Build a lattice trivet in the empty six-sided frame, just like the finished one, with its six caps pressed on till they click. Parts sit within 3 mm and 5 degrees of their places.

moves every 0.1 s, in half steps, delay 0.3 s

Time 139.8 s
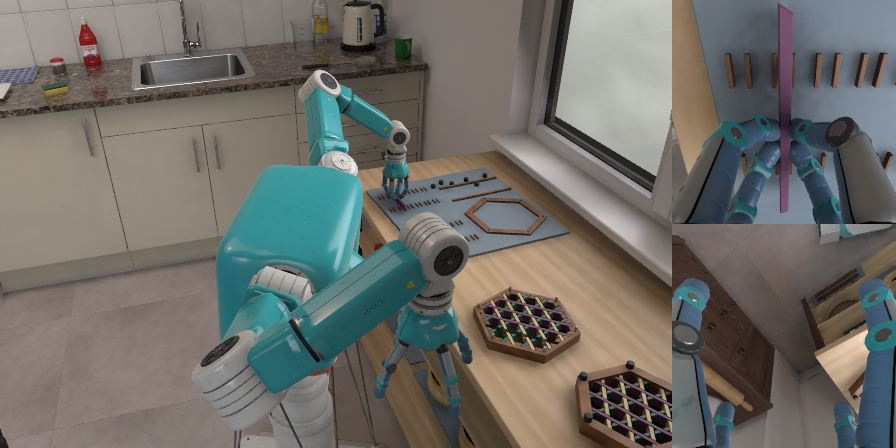C530 R527654411500600500590500543126t500427623i572500623m500572623r428500623e466634390 L542729688500600500544500590009t500512622i510500623m500489623r488500622e483636670

L532478408500536500500
L538492389500544500500
L542496379500550500500e546514512
L543498372499552501500e560522517
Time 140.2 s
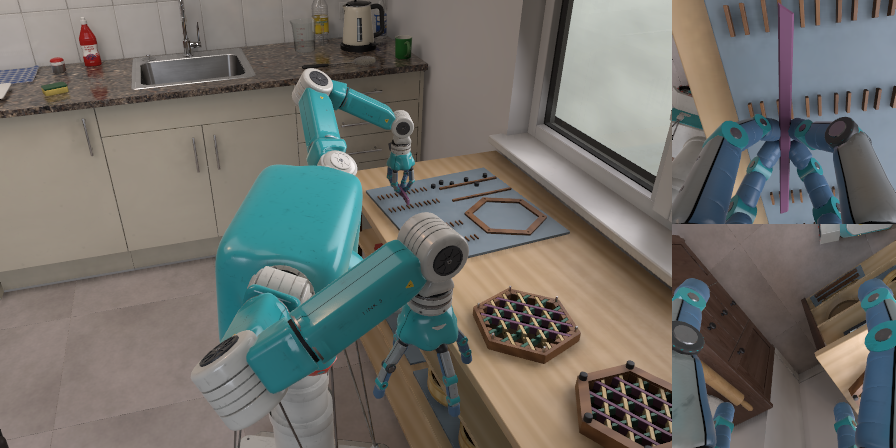C530 R527654411500600500590500543126t500427623i572500623m500572623r428500623e466634390 L546720675500600500560500580009t500512622i510500623m500489623r488500622e481635669

L544498373499550501500e576524515
L544498373500552500500
L543498375500550500500
L542498373499550501500
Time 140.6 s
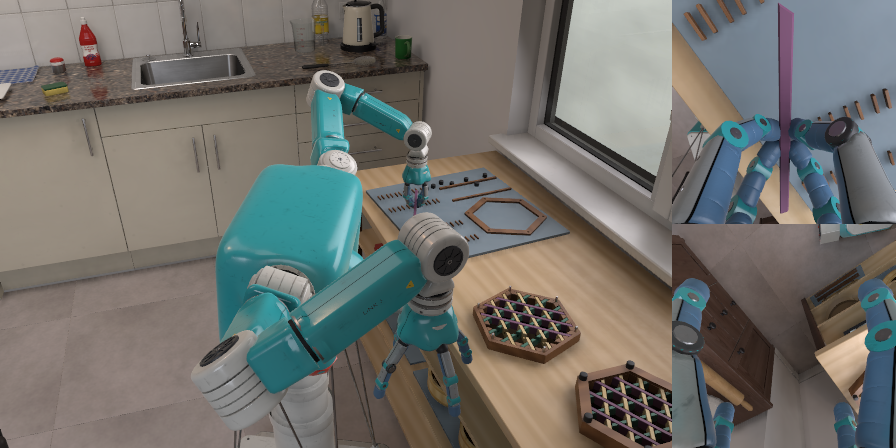C530 R527654411500600500590500543126t500427623i572500623m500572623r428500623e466634390 L557720644499600500588500548009t500512622i510500623m500489623r488500622e494639672

L543498375499550501500
L543498375499552499500
L543498372499552499500i484501490r517501490
L543496372499550499500i484501490r517501490e624528434
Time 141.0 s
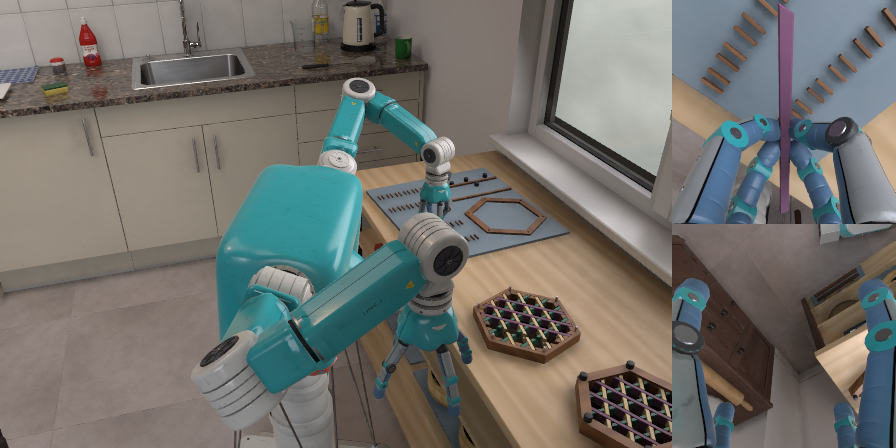C530 R527654411500600500590500543126t500427623i572500623m500572623r428500623e466634390 L567720617499600500599501511009t500512622i510500623m500489623r488500622e518645670

L544496373500550500500i484501490r517501490e618520420
L544498373500552500500i484501490r517501490e610520405
L543498372499552501500i484501490r516501490
L542498373499550501500i484501490m499516490r516501490
